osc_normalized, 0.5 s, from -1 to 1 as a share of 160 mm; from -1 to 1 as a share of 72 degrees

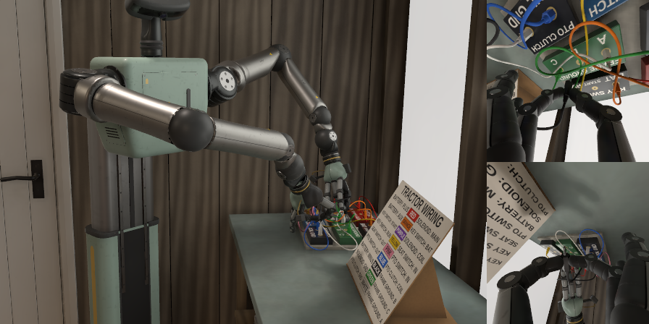R 441 301 148, 0 64 -77, -91 -32 -27, 5, tips 0 -15 128, 23 82 143, 0 8 131, -23 82 143. L 377 544 129, 40 -6 -91, -13 98 -12, 4, tips 0 10 144, 23 -78 145, 0 -11 147, -23 -78 145. Base. Camera 1290 -962 606, -66 73 -19, 74 68 1

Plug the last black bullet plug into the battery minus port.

[0.000, 0.000, 0.000, 0.000, 0.000, 0.000, 1.00, 0.000, 0.000, 0.000, 0.000, 0.000, 0.000, 0.000, 0.000, 0.000, 0.000, 0.000, 0.000, 0.004, 0.002, -0.234, -0.009, 0.011, 0.005, 1.00, 0.000, 0.000, 0.000, 0.000, 0.000, 0.000, 0.000, 0.000, 0.000, 0.000, 0.000, 0.000, 0.000, 0.000, 0.000]
